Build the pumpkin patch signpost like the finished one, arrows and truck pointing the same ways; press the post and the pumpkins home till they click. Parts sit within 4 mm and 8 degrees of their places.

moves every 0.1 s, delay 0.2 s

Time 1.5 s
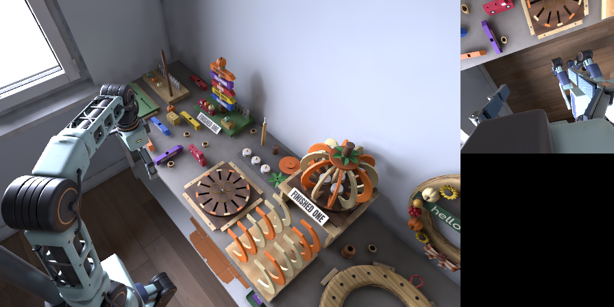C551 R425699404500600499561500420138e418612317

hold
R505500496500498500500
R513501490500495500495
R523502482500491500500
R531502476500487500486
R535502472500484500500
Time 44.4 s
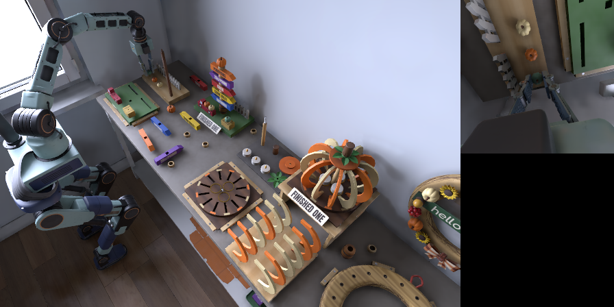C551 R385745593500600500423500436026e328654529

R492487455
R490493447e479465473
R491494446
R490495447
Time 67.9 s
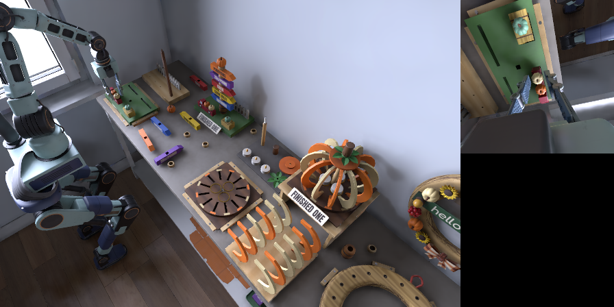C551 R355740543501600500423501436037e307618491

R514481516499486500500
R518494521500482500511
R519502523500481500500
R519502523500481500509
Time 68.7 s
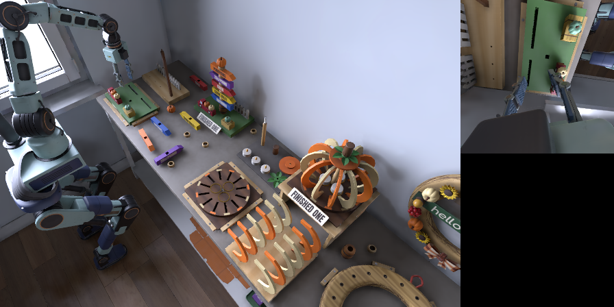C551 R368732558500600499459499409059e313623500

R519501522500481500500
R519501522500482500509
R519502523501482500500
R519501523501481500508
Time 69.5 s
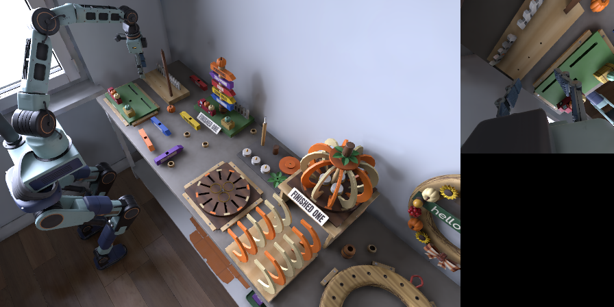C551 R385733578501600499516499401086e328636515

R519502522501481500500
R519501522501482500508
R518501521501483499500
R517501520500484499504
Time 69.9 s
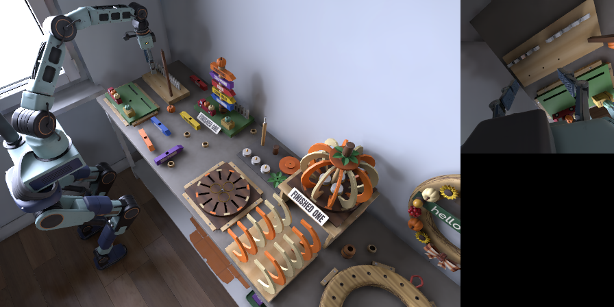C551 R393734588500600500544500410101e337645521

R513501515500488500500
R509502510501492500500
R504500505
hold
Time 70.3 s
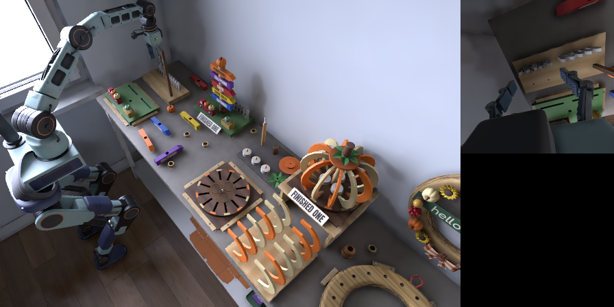C551 R400735596500600499562500421109e346657525

hold
R500500501500500500500
hold
hold
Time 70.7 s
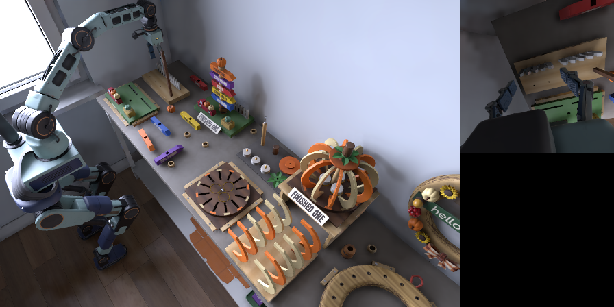C551 R400735597500600500563500423109e348659526

hold
R502509503
R505518506
R504524505
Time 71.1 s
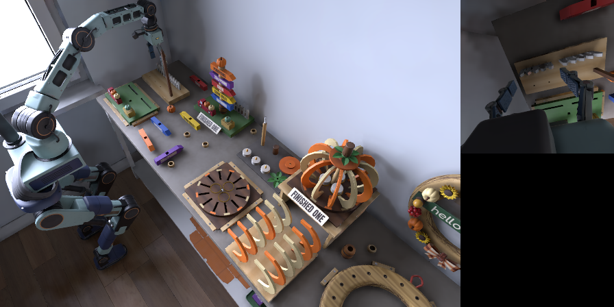C551 R401735597500600500564500423109e348659526

R502522503
R500519501
R500517500
R500509500
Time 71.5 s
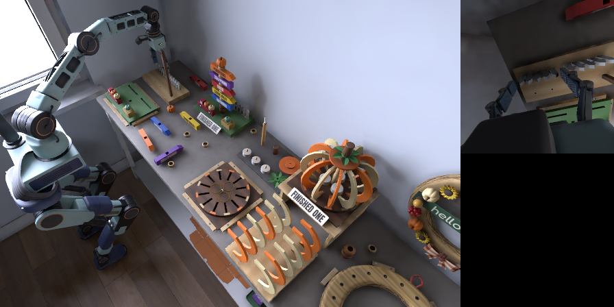C551 R402745599500600500564500423109e350665528

hold
R500500500
R500500500500499500479
hold
hold
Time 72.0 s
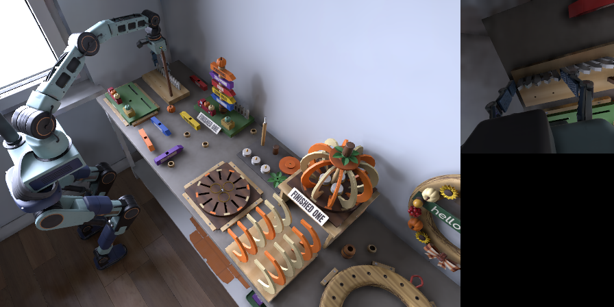C551 R402748599500600500564500423109e350666528

hold
hold
hold
R500490500
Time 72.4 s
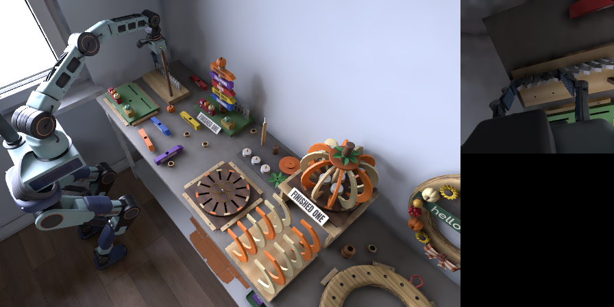C551 R402748599500600500564500423099e350666528

R500480500
R500471499
R497470496
R486478487e480469493
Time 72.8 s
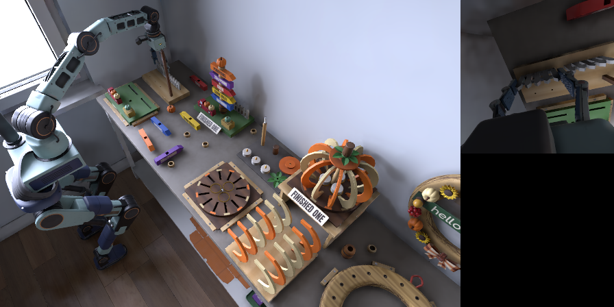C551 R402742599500600500564500423099e350665528

R476489478
R469495471
R464498465
R461500462
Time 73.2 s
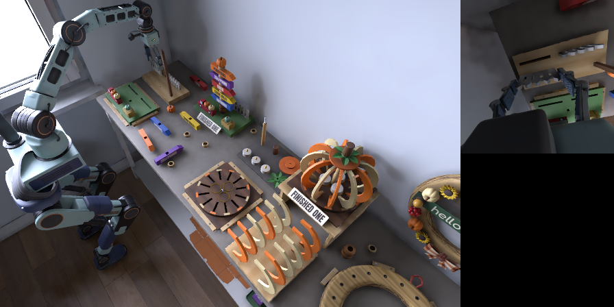C551 R395734592500600501564500423099e342652524

R460501461
R461502462
R465505466
R473511473
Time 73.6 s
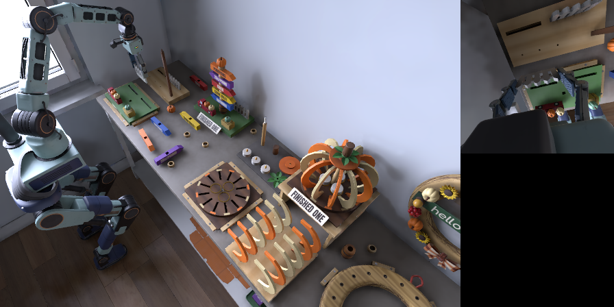C551 R378734575501600501564500423099e328632511

R485516485
R495515495
R499508499
hold
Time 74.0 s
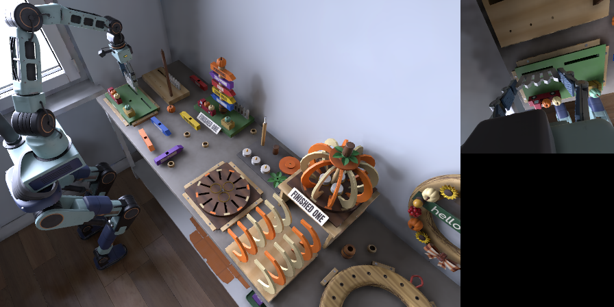C551 R368739566501600500564500423099e322625503

R500500500
R500500500500499500500
hold
hold
hold
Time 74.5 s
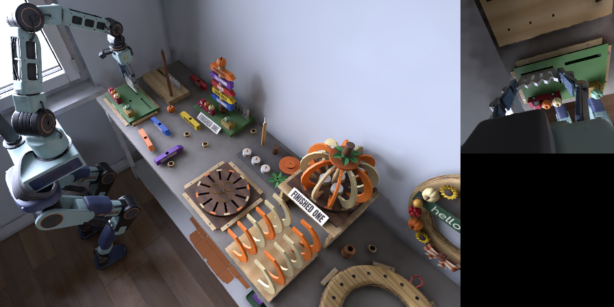C551 R368740566500600500565500424099e322626504

R500501501
R500503501
R500505501
R500506501501499500500
R500506500
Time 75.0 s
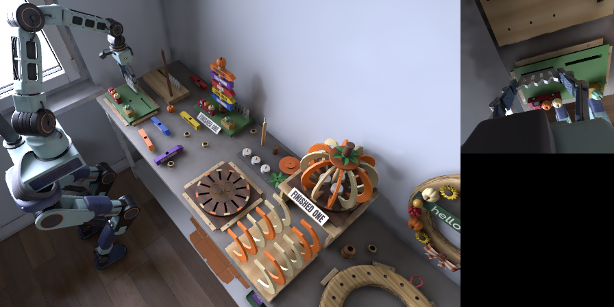C551 R368741566500600500565500424099e322626504

R500505499
R500505500e497503504
R500506500
R500506500
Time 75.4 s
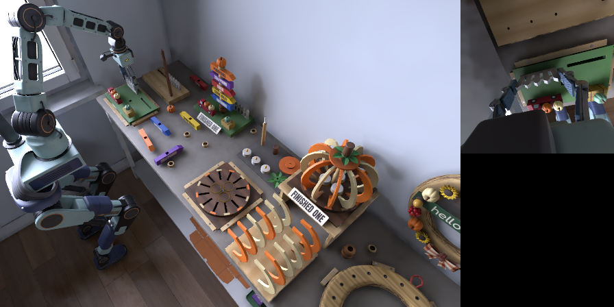C551 R368743566500600501565501424099e323626505

R500506500
R500506500
R500506500
R500505500
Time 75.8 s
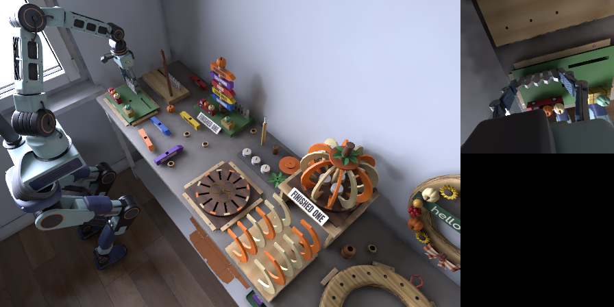C551 R368746566500600501565500424099e322628507

R500500500
hold
hold
hold
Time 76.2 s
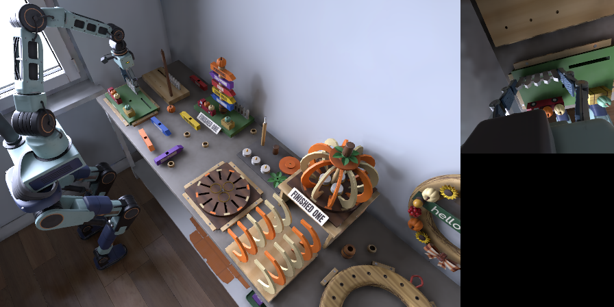C551 R368746566500600501565500424099e322628507

hold
hold
R500500500500500500516
hold
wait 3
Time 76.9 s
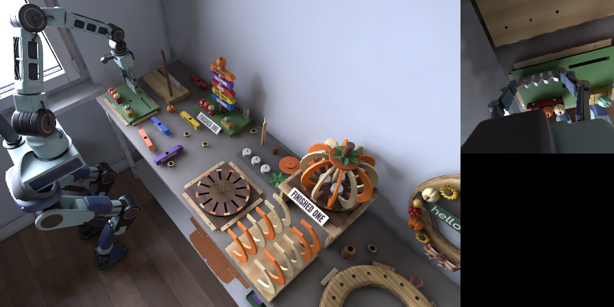C551 R368746566501600501565500424107e322628507

hold
hold
hold
hold
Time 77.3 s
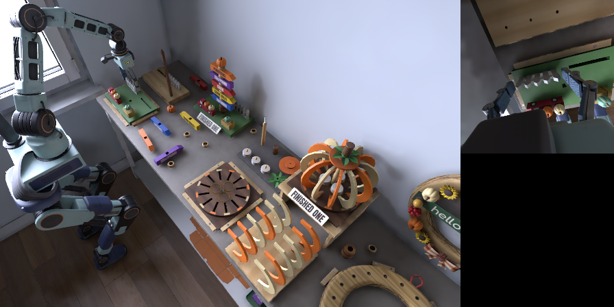C551 R368746566500600501565500424115e322628507

hold
R500498500
R500490500
R500479500
R503467502
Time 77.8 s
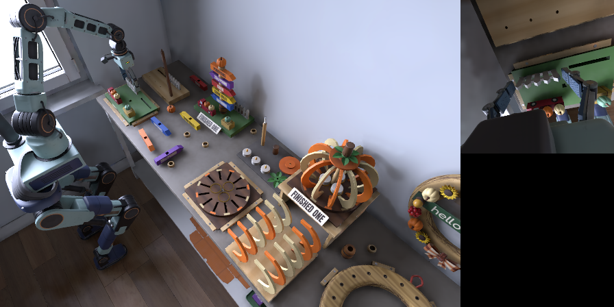C551 R368746566500600501565500424115e322628507

R508462506
R521475516
R535493527499501500496
R543504530
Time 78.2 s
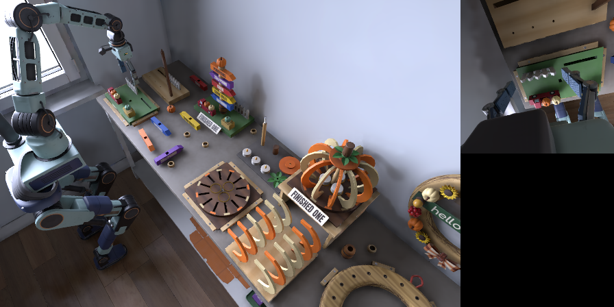C551 R370733567501600501565500424115e322625503

R545506527500500500495
R547506518501500500500
R550506511
R551506502
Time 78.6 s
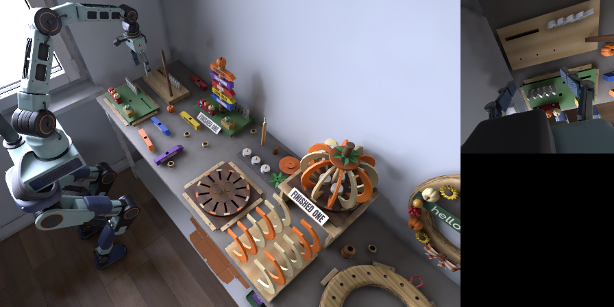C551 R387732579500600499565499424110e332636514

R551506495500501500500
R549505490
R544505489
R531503491501500499500
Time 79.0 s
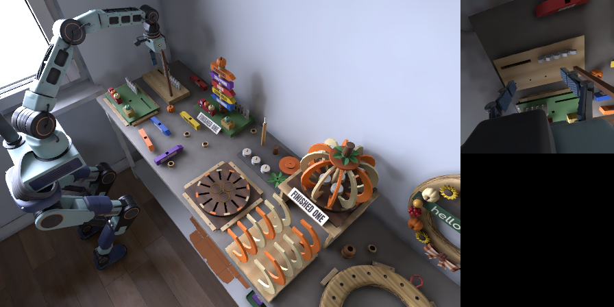C551 R409735581500600499564500423110e348649519

R521502493
R510500496
R503500499
hold
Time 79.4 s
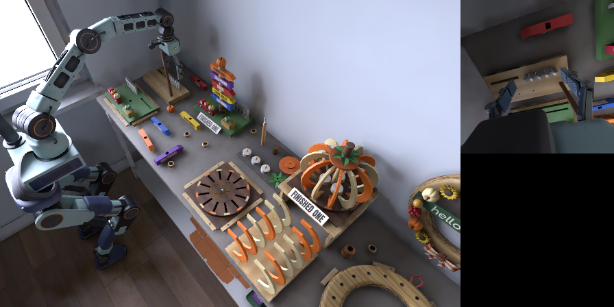C551 R423736577500600500564500423110e359657518

hold
hold
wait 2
R496509497
R492518494e489493503
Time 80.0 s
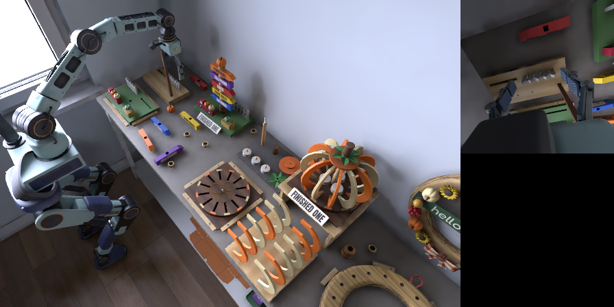C551 R424736576500600500564500423110e359657518

R493522495
R497522498
R499522499500501500500
R500518500
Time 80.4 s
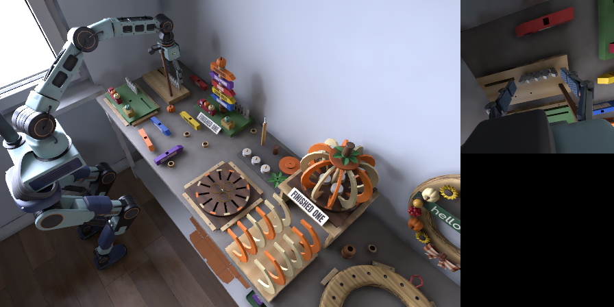C551 R422743575500600500564500423110e356655519

R500509500
hold
hold
R500500500500500500477
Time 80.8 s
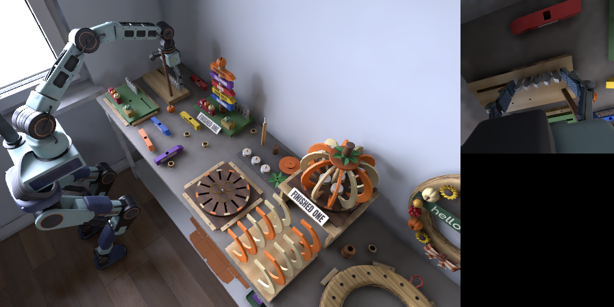C551 R422750574500600500563500423110e356657520

hold
hold
hold
hold
